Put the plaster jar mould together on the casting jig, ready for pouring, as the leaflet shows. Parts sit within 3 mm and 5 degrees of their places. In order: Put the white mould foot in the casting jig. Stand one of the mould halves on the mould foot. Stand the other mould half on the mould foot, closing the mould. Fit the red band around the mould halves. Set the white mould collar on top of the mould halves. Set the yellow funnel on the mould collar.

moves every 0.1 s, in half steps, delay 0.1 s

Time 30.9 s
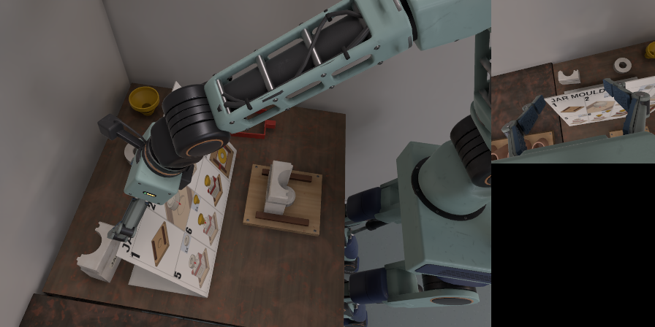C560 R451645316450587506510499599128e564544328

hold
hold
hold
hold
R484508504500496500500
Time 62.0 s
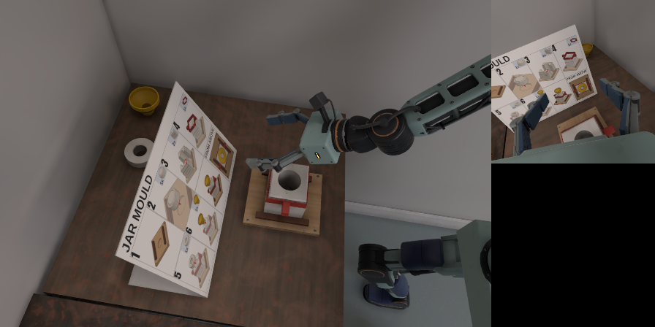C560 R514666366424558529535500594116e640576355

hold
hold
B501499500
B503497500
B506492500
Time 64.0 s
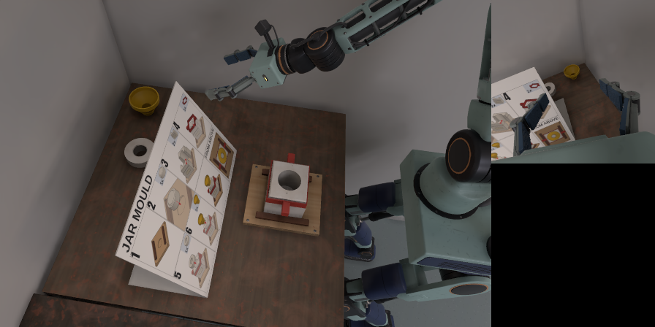C560 R488665416422557526532500595116e615576405

B508488500
B504494500
hold
hold
R480494505500496500486
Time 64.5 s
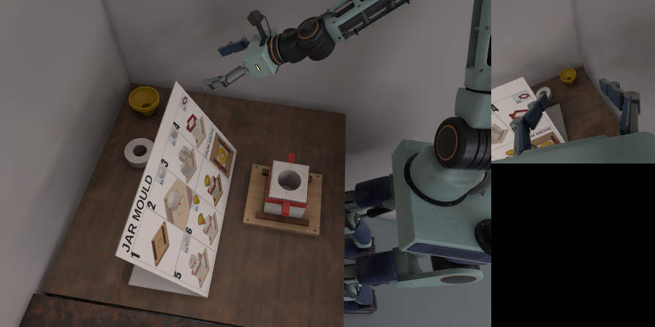C560 R485665420422557526532500595116e613576409

R459488514500490500500
R444484520500486498500
R434480523500482498500
R421476525500478498500
R413476526500474500500
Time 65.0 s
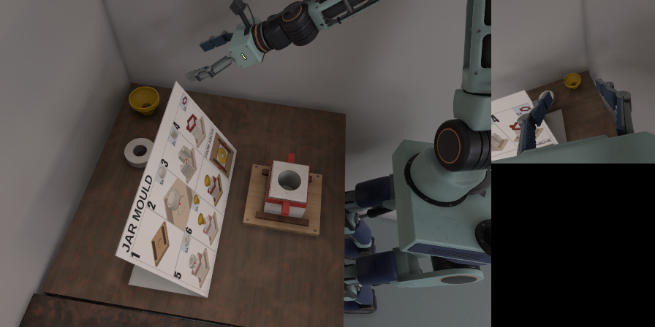C560 R474662424421558518522500597102e605575406

R405482517500472500500e405514470
R404498507500470498500e406538494
R406520490500468498500e411558516
R410536478500466500500
R421552466500466500500
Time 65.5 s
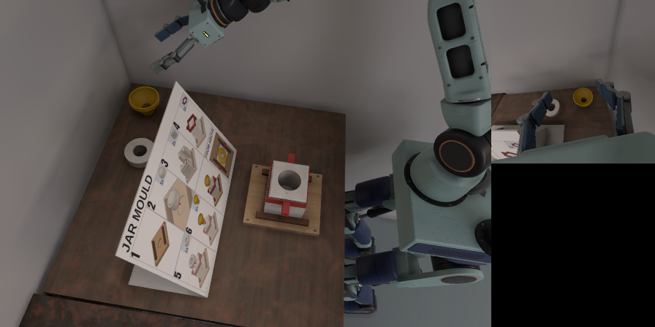C560 R448660426420560495494501600102e579581400

R434562458502466498500
R453570452502466500500
R471576447500466500500
R495580446500466500500e460564505
R515580444500466500500e472550504
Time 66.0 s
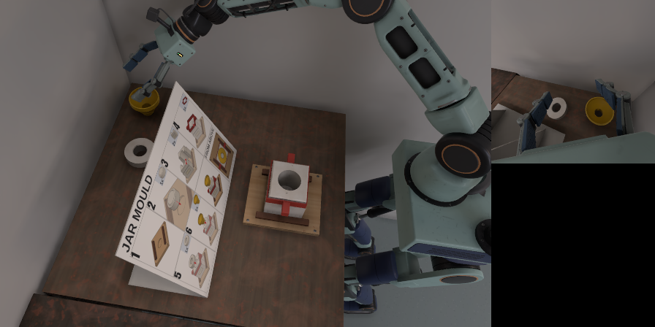C560 R432679413429562466458500591102e558606405

R527576444500466500500e485544510
R534578449502468498500e486546516
R524572454502472498500e483546506
R515562460500476500500e473544492
R502552467500484500500
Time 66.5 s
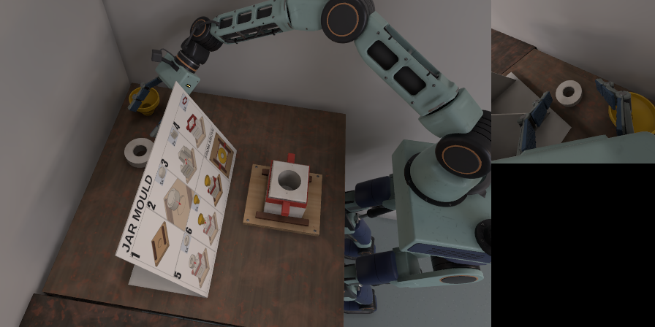C560 R439698400441563449435500576102e555616408

R495540476
R494520489
hold
R500500500
hold
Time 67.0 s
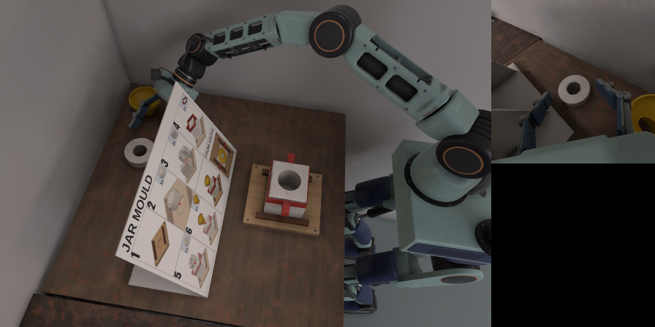C560 R438707394445563445430500571102e551622406

R498502500
R493512493
R486526486
R481534480
R481534480500500498500
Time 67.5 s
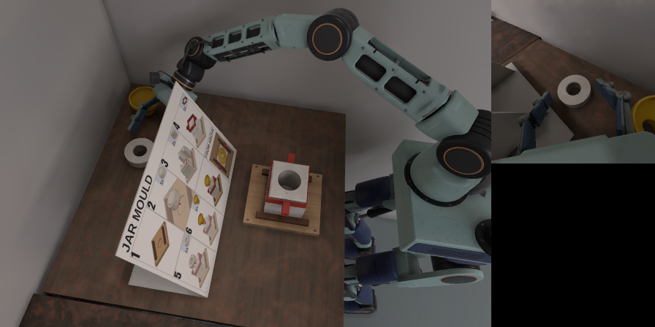C560 R436711392445563445430500571102e548627404

R486526484
R488520487
R493510495
hold
hold
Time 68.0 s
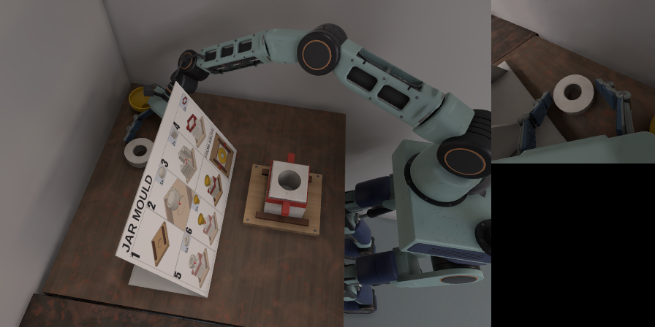C560 R433717389445563445430501571102e546631402

hold
R500500500500500500460
R500500500500500500460
R500500500500500500460
R500500500500500500460
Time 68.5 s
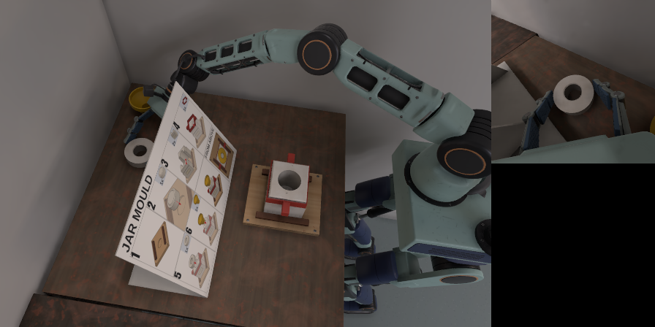C560 R433716389445563445430501571084e546631402

R500500500500500500490
R500500500500500500490
R500498500500500500490
R498482502
R497462504
R489442510
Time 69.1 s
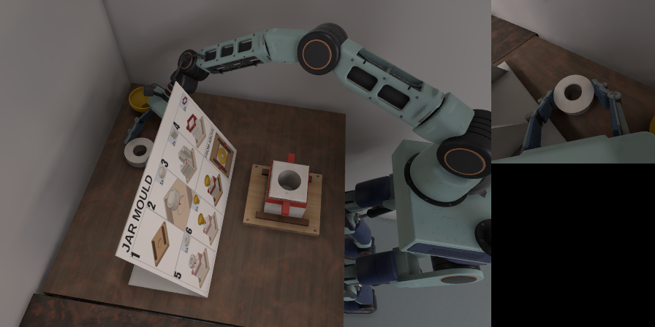C560 R433714389445563445430501571084e546629402

R482430513500502500500
R476414517500504500500
R475404522500504502500
R482398519500504502500
R493396507e509460495
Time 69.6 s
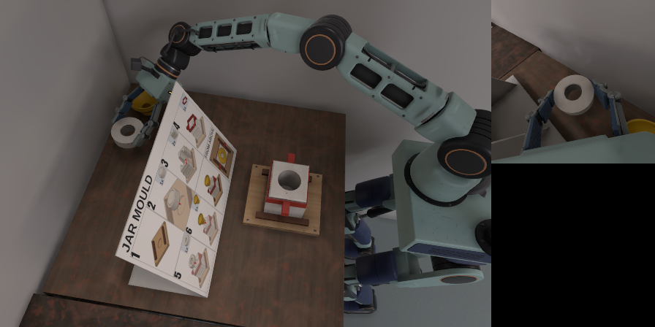C560 R428692394444563447431500573084e546622398

R504392497e516448496
R513390492
R520396485500498500500
R526398482500496500500
R534400479500496500500
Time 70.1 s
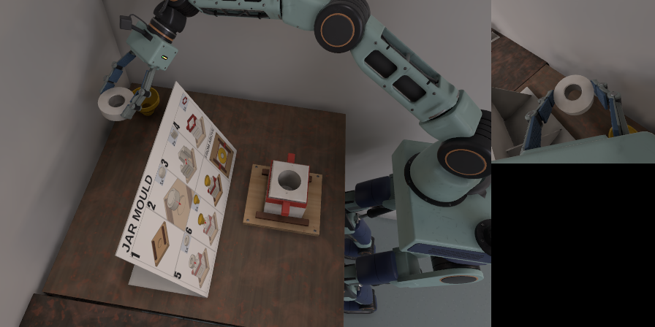C560 R430662392443563447432500573084e552605395

R545406476500494498500
R562420469500494498500
R578442465498494500500e571416490
R594464463498492500500e582418491
R602488462500490498500
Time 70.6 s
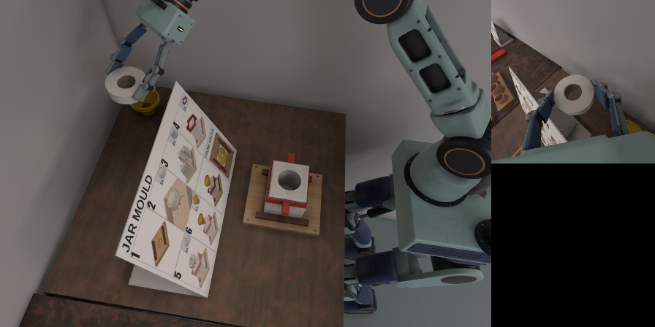C560 R447641384445562444429500570084e569582391

R600506462500490498500
R602518462500490498500
R602526466500490498500
R598534467500490498500
R595540469500490498500
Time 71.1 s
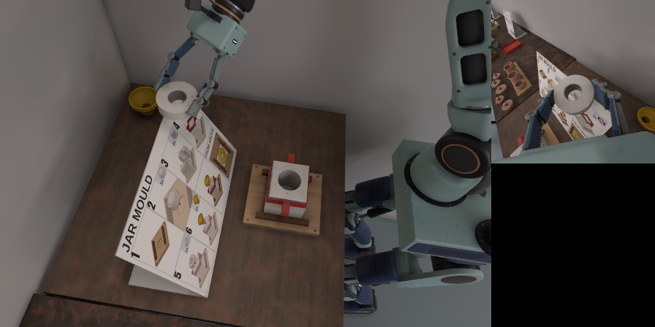C560 R475644374449563441424500565084e587567384

R595544469500490498500
R595546469500490498500
R593546469500490498500
R593548471500490498500
R589550472500490498500
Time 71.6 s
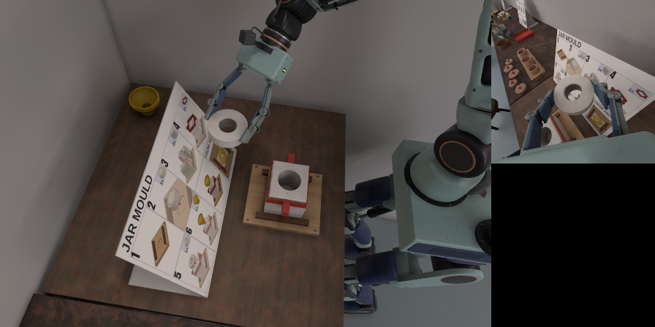C560 R501657366454563437419500559084e598562377

R591556472500492500500
R589556472500492500500e522494497
R583558473e515498506
R575560476500494498500
R562558480
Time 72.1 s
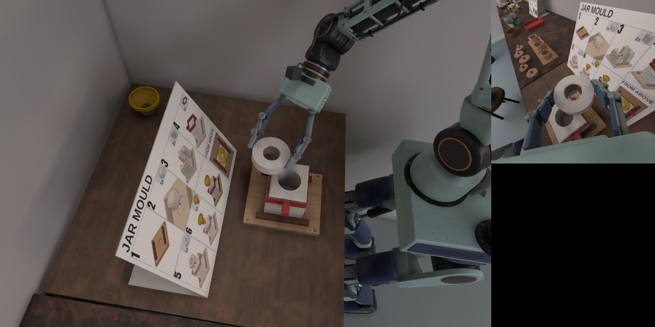C560 R524672358457562434416500554084e603560377

R547554488502496498500
R529544492
R514534496
R506520497
hold
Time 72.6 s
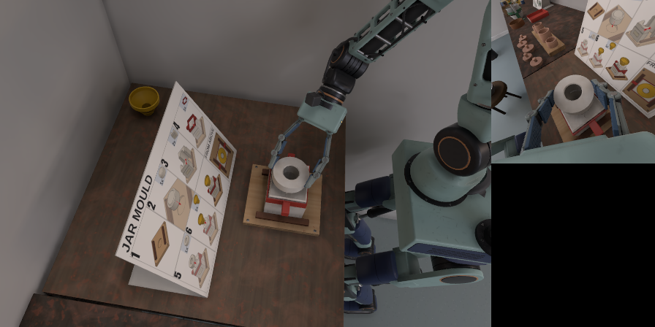C560 R534684356459563434415500552084e600563383

R500498500
hold
hold
R500502502
R501504506498500500500
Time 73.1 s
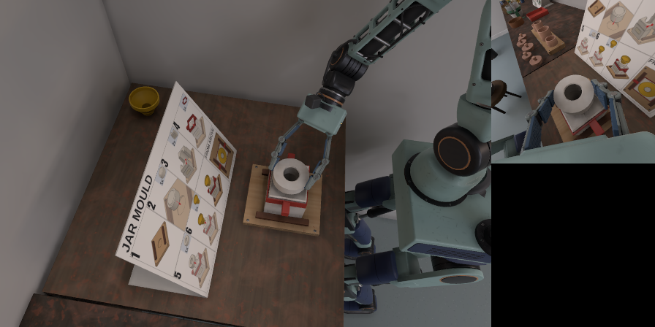C560 R534685356460563434415500552084e600563383

R501506508
R503506506
R502506502
R500508502
R500508502
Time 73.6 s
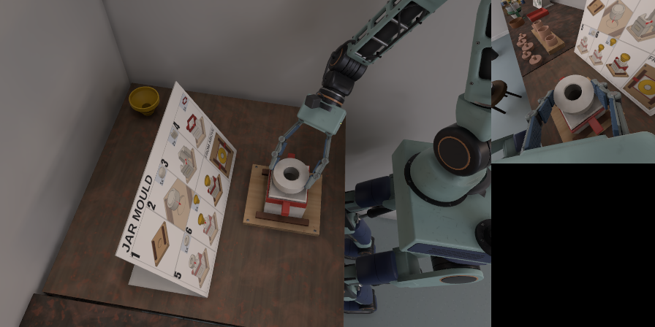C560 R534686357460562433415501552084e599565386

R500508500
R500506500
R500506500
R500506500
R500504500
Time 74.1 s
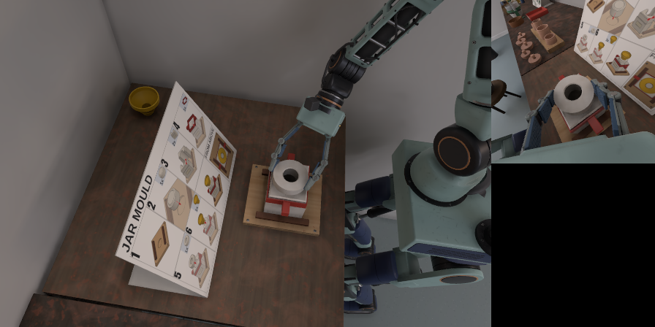C560 R534689357460563433415501552084e598566388

hold
hold
R500500500
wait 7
R500500500500500500527
hold
hold
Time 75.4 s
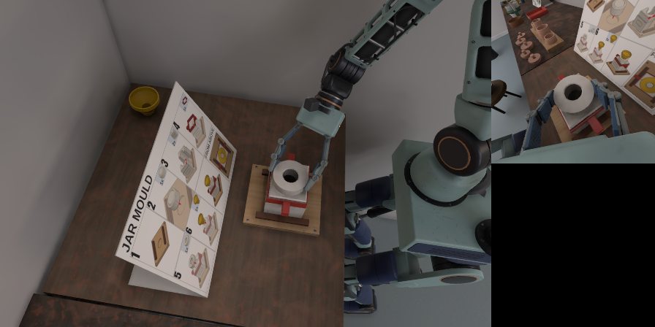C560 R534689357460563433415501552088e598566388

hold
hold
hold
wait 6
R503482508500500500507
R507460519500502500500
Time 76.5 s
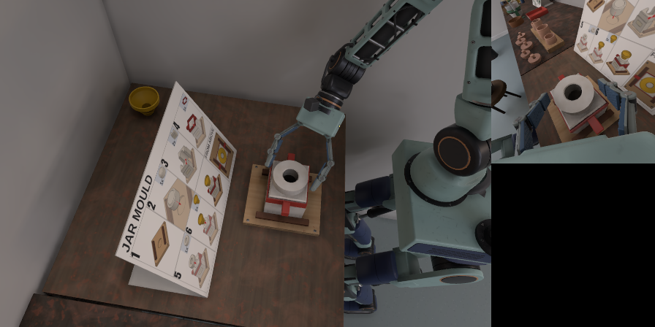C560 R534688357460562433415501552111e598566388

R503446536500512500500
R493444551498520500500
R475462570498528502500
R459488584498536502500
R449514584498538502500
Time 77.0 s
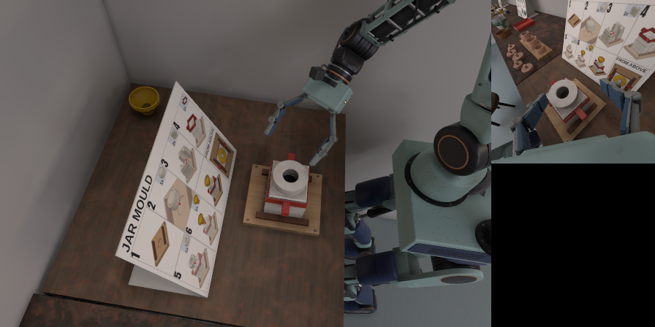C560 R531676371448562441425500566118e605560378

R446530580501540504500
R445534574501540504500
R443532572502540502500
R441526570502538502500
R439520573503540504500
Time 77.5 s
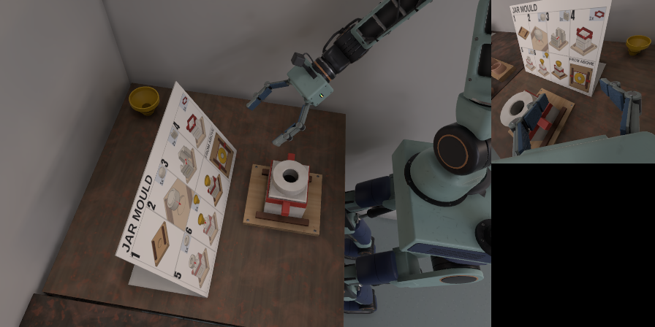C560 R514684394428560466457499590118e601566391

R437512575503540504500
R435506573502540502500
R429498576502540502500
R427494574502538502500e475512507
R419492573503538504500e465516507
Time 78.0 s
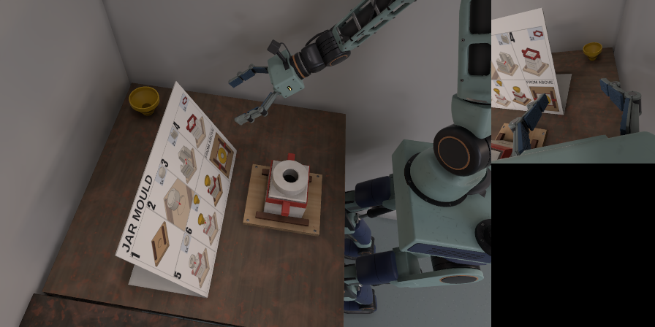C560 R496685415419559495492498600118e594570395

R412498568502536502500e443518494
R407504557502532502500e418522473
R401510544503528504500e401528457
R395518528503524504500e392536448
R395526512500520502500e393544442
